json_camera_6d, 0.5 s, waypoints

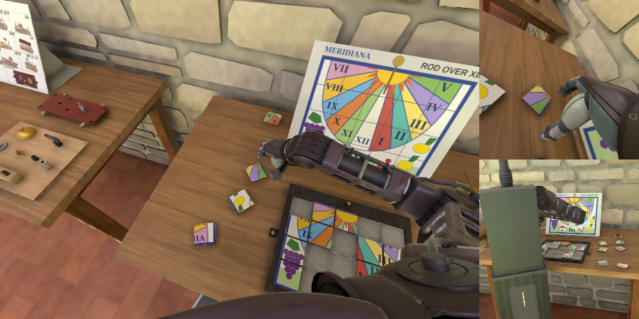R 89 16 628, 0 57 82, -48 -72 50, 75, tips 12 -4 104, 20 82 105, 5 83 105, -8 33 55, -18 33 50. Base. Camera 1433, 0 -56 -83
{"arm": {"position": [0.089, 0.016, 0.628], "rotation": [-0.875, 0.399, -0.276, -0.485, -0.720, 0.497], "gripper": 0.075, "thumb": [0.012, -0.004, 0.104], "index": [0.020, 0.082, 0.105], "middle": [0.005, 0.083, 0.105], "ring": [-0.008, 0.033, 0.055], "little": [-0.018, 0.033, 0.050]}, "base": [0.000, 0.000, 0.000]}

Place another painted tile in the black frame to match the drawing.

{"arm": {"position": [0.053, 0.017, 0.647], "rotation": [-0.922, 0.320, -0.218, -0.387, -0.760, 0.522], "gripper": 0.075, "thumb": [0.013, -0.004, 0.104], "index": [0.020, 0.083, 0.105], "middle": [0.005, 0.083, 0.105], "ring": [-0.008, 0.033, 0.055], "little": [-0.018, 0.033, 0.049]}, "base": [0.000, 0.000, 0.000]}
